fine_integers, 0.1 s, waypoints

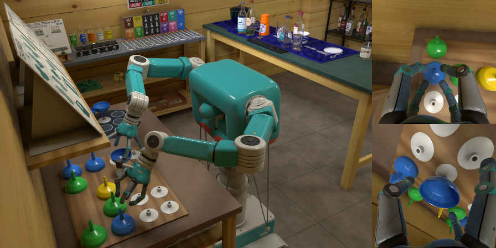R 562 25 114, 46 1 -89, -1 100 0, 98, tips 0 -56 123, 96 0 108, 0 55 123, -96 0 109. L 635 318 125, 64 7 -77, 61 -66 45, 36, tips 0 25 123, 25 0 123, 0 -24 123, -25 0 123. Base. Camera 803 1174 871, -37 -79 -49, -89 45 -5
56201,2465,11416,-84,26633,56,9829,0,-5636,12346,9604,0,10830,0,5534,12337,-9597,0,10865,63492,31838,12460,24979,11751,9474,3573,0,2473,12342,2460,0,12276,0,-2440,12329,-2480,0,12312,0,0,0

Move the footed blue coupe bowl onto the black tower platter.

56202,2913,9816,33,26553,-12,7487,0,-4336,12346,9611,0,10822,0,4363,12324,-9554,0,10909,63460,31814,12447,25011,11840,9394,3586,0,2482,12341,2410,0,12279,0,-2466,12268,-2486,0,12308,-89,-1,2
